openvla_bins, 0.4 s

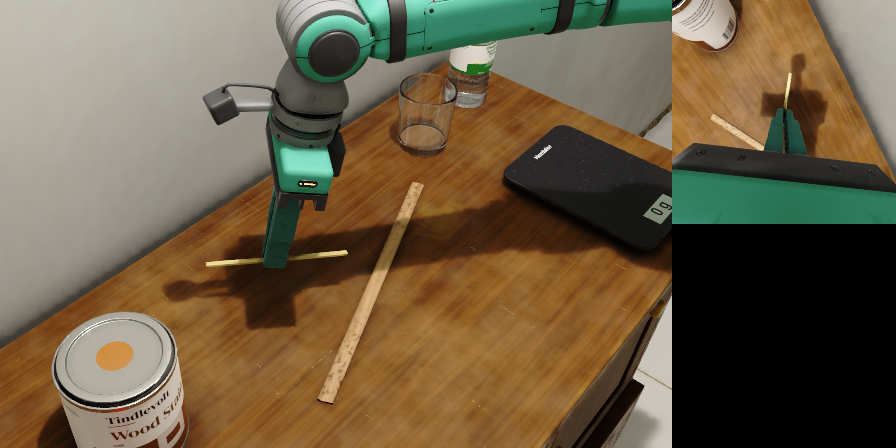R -68 31 871, -21 74 64, -15 -67 73, 4. Camera 1537, 3 -74 -67

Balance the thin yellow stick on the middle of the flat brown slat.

170 124 137 127 170 168 0
